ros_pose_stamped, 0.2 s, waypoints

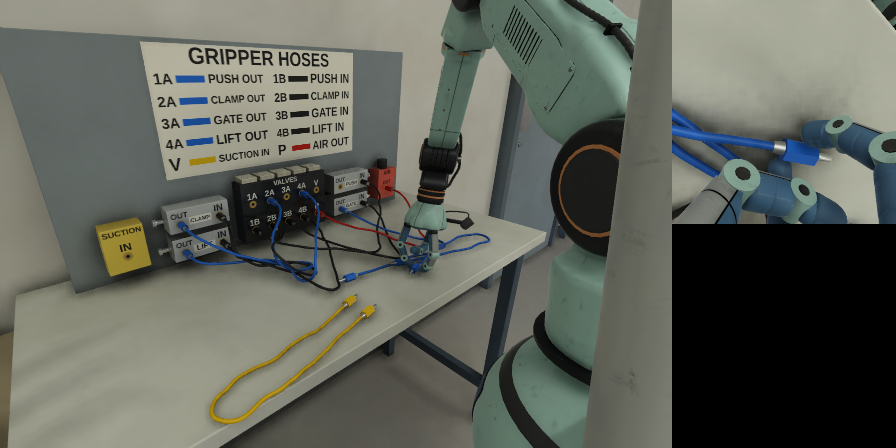R 371 -203 14, -3 20 -98, -11 97 20, 30, tips 0 29 102, 22 9 143, -15 5 146. Base. Camera -83 405 413, 72 -58 -37, -63 -78 -1
pose: {position: {x: 0.3707, y: -0.2026, z: 0.0136}, orientation: {x: 0.056, y: -0.994, z: -0.099, w: 0.007}}
gripper: {position: 0.0298}
thumb: {thumb_x: 0.0000, thumb_y: 0.0287, thumb_z: 0.1024}
index: {index_x: 0.0222, index_y: 0.0094, index_z: 0.1430}
middle: {middle_x: -0.0149, middle_y: 0.0052, middle_z: 0.1458}
base: {forward: 0.0000, left: 0.0000, turn_left: 0.000}

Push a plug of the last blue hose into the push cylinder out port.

pose: {position: {x: 0.3707, y: -0.2026, z: 0.0132}, orientation: {x: 0.056, y: -0.994, z: -0.098, w: 0.008}}
gripper: {position: 0.0335}
thumb: {thumb_x: 0.0000, thumb_y: 0.0287, thumb_z: 0.1019}
index: {index_x: 0.0219, index_y: 0.0090, index_z: 0.1427}
middle: {middle_x: -0.0196, middle_y: 0.0099, middle_z: 0.1458}
base: {forward: -0.0001, left: 0.0001, turn_left: 0.000}
